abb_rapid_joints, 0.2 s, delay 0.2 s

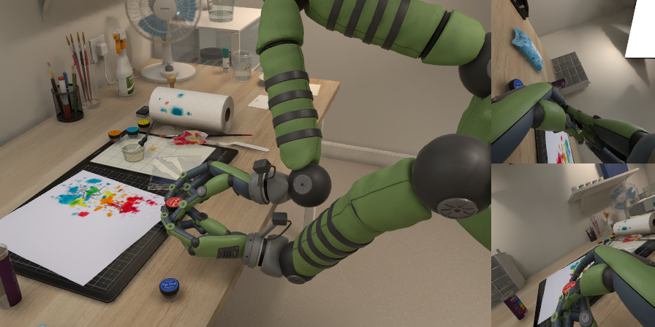R joints 39 55 25 131 21 -101 31, 614 -403 120, 88 -12 -46, -2 -98 21, 17, tips 16 20 148, 16 68 145, 6 37 70. L joints -37 102 9 65 0 -76 76, 606 -418 112, 31 -91 26, -95 -31 4, 10, tips 15 -27 148, 13 -66 146, 6 -37 67. Torso joints 475. Camera 821 330 646, -37 -78 -50, -90 43 1
T_ROB_R: MoveAbsJ [38.8,55.4,24.8,130.6,21.1,-101.1,30.9], vmax, fine, tool0;
T_ROB_R: g_MoveTo 17.3;
T_ROB_R: Set_thumb [15.9,19.9,147.9];
T_ROB_R: Set_index [16.2,67.6,145.0];
T_ROB_R: Set_middle [6.3,36.7,69.6];
T_ROB_L: MoveAbsJ [-36.7,101.9,8.6,64.9,0.1,-76.4,75.8], vmax, fine, tool0;
T_ROB_L: g_MoveTo 9.9;
T_ROB_L: Set_thumb [15.1,-26.5,148.3];
T_ROB_L: Set_index [12.8,-65.6,145.6];
T_ROB_L: Set_middle [6.2,-37.3,66.8];
Set_torso [475.4];

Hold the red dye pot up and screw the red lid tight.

T_ROB_R: MoveAbsJ [38.8,55.4,24.8,130.4,21.4,-101.4,30.9], vmax, fine, tool0;
T_ROB_R: g_MoveTo 21.0;
T_ROB_R: Set_thumb [15.9,17.6,147.7];
T_ROB_R: Set_index [15.4,71.2,144.0];
T_ROB_R: Set_middle [6.5,36.5,69.7];
T_ROB_L: MoveAbsJ [-36.6,102.0,8.8,65.1,0.7,-76.9,75.4], vmax, fine, tool0;
T_ROB_L: g_MoveTo 0.0;
T_ROB_L: Set_thumb [12.7,-50.9,145.2];
T_ROB_L: Set_index [19.0,-28.5,128.3];
T_ROB_L: Set_middle [6.6,-36.4,66.3];
